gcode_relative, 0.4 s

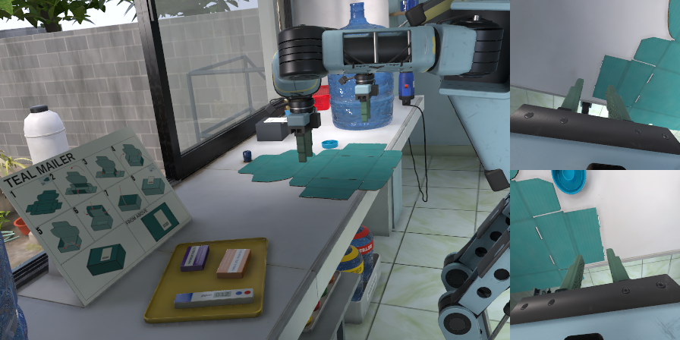R 400 -411 107, 0 1 -100, -2 -100 -1, 40. L 464 117 132, 0 1 -100, -2 -100 -1, 40. Base. Camera 62 1327 524, 40 -86 -31, -92 -38 -11

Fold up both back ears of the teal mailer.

T1 G91 G1 X22.9 Y52.8 Z-27.5 A0.0 B0.1 C-0.8 S15.5
T2 G91 G1 X-4.2 Y-72.1 Z-41.8 A0.1 B0.1 C-0.7 S15.4
